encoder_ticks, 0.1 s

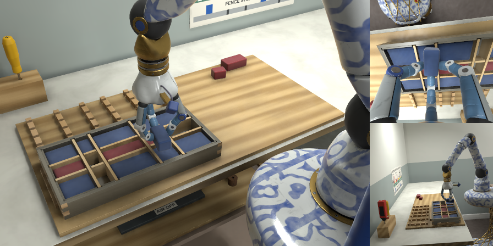R joints -40 22 -5 114 2 44 -21, 396 232 908, 0 -1 -100, 58 81 -1, 26, tips 0 -24 146, 20 12 146, -14 8 143. Torso joints 506. Base. Camera -208 515 1427, 69 -40 -60, -50 -87 0
1596,2293,1986,3349,2071,2552,1805,26,0,-24,146,20,12,146,-14,8,143,506,0,0,2048

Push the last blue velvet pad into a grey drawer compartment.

1553,2356,2015,3247,2069,2590,1840,11,0,-14,142,11,0,140,-12,5,141,506,0,0,2048
